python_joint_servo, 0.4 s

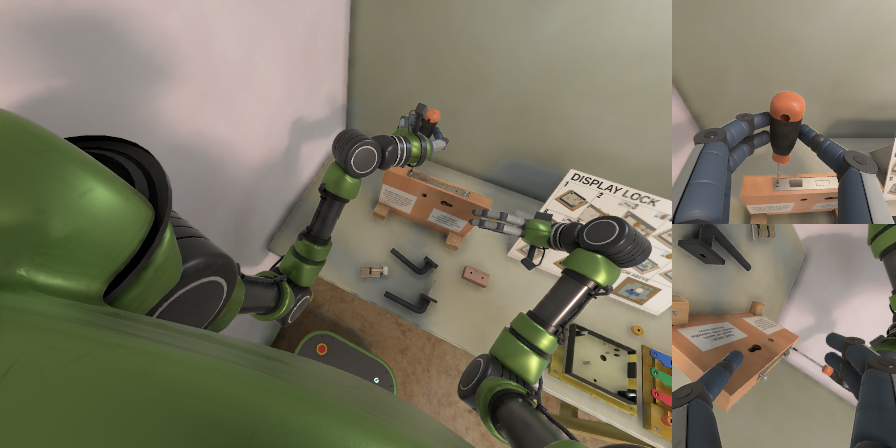R joints 12 13 111 32 -104 -104, 547 -137 233, 6 91 -41, -47 39 79, 90, tips 0 -54 145, 12 53 147, -12 53 146. L joints -10 8 130 38 -70 76, 632 72 372, 95 -8 -31, -9 -100 -1, 25, tips 0 22 144, 12 -21 146, -12 -21 146. Torso joints 637. Base. Camera 91 29 825, 43 22 -88, 46 -89 0
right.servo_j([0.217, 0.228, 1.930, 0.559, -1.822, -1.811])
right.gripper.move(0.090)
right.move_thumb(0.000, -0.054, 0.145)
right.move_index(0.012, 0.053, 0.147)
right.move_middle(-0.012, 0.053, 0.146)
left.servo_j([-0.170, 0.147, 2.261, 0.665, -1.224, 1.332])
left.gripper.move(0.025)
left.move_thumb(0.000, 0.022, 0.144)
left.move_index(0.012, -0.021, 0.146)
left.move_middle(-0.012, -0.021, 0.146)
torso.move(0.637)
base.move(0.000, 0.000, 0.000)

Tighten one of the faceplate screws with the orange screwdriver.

right.servo_j([0.217, 0.228, 1.929, 0.558, -1.821, -1.811])
right.gripper.move(0.089)
right.move_thumb(0.000, -0.055, 0.145)
right.move_middle(-0.012, 0.052, 0.146)
left.servo_j([-0.573, 0.248, 2.115, -0.496, -1.099, 2.114])
left.gripper.move(0.011)
left.move_thumb(0.000, -0.008, 0.131)
left.move_index(0.012, 0.003, 0.136)
left.move_middle(-0.012, 0.003, 0.136)
base.move(0.000, 0.000, 0.001)
